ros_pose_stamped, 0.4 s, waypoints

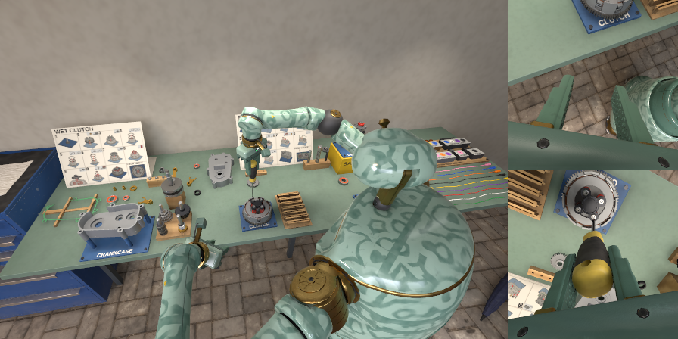R 516 11 278, 1 -1 -100, -3 100 -1, 32. L 403 274 174, 23 -63 -74, -94 -34 0, 42. Base. Camera 34 467 865, 54 -52 -67, -70 -71 -1
right_pose: {position: {x: 0.5156, y: 0.0108, z: 0.2777}, orientation: {x: -0.013, y: 1.000, z: -0.004, w: 0.006}}
right_gripper: {position: 0.0321}
left_pose: {position: {x: 0.4034, y: 0.2742, z: 0.1743}, orientation: {x: 0.764, y: -0.535, z: 0.294, w: 0.209}}
left_gripper: {position: 0.0423}
base: {forward: 0.0000, left: 0.0000, turn_left: 0.000}

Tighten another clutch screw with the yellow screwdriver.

right_pose: {position: {x: 0.5155, y: 0.0136, z: 0.2817}, orientation: {x: -0.491, y: 0.871, z: -0.007, w: 0.005}}
right_gripper: {position: 0.0224}
left_pose: {position: {x: 0.4029, y: 0.2747, z: 0.1750}, orientation: {x: 0.766, y: -0.534, z: 0.296, w: 0.202}}
base: {forward: -0.0005, left: -0.0006, turn_left: 0.001}
